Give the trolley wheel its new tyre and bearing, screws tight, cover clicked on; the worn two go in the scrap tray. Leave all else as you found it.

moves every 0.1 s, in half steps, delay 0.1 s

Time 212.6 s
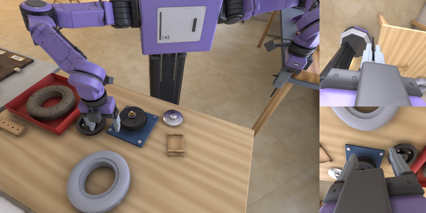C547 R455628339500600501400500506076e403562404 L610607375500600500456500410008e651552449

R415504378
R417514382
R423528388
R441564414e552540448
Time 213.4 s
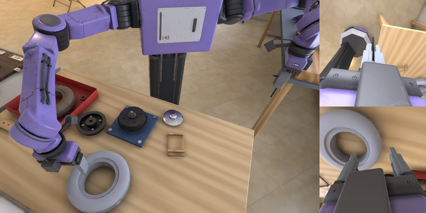C547 R435640309500600501400500506076e417569389 L610607375500600500456500410008e651552449

hold
hold
R500502500
hold
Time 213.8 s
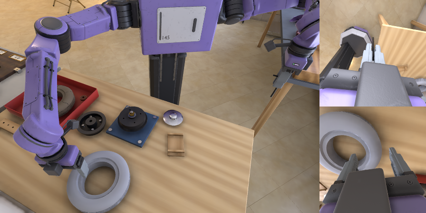C547 R434643308500600500400500506076e418570389 L610607375500600500456500410008e650552449

hold
R499532502
R498562503
R498572503
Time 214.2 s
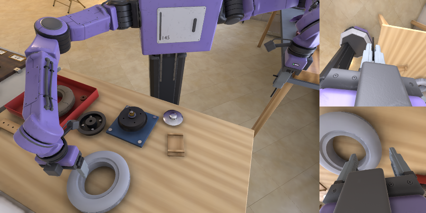C547 R434643308500600500400500506076e418570389 L610607375500600500456500410008e651552449

R498560503
R499534502
hold
hold
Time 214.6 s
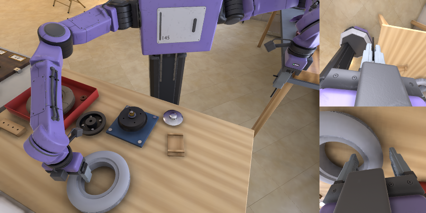C547 R434653309500600500400500506076e419574388 L610607375500600500456500410008e651552449

R500502500
hold
R500502500500500500460
R500500500500500500460
